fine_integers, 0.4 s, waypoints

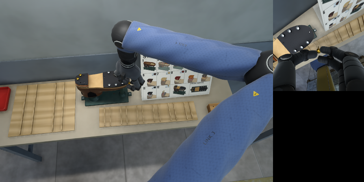R 673 -354 1043, 0 0 -100, -57 -82 0, 3, tips 0 -14 159, 15 13 161, -15 8 159. Base. Camera 197 -319 1898, 45 -7 -89, -12 -99 2
67288,-35412,104313,-29983,9322,-43,257,0,-1449,15887,1517,1321,16089,-1517,795,15887,0,0,0

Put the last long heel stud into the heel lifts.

70240,-20738,107742,-30579,6961,15,22,0,-1265,15724,1517,894,15891,-1517,855,15875,2,-7,0
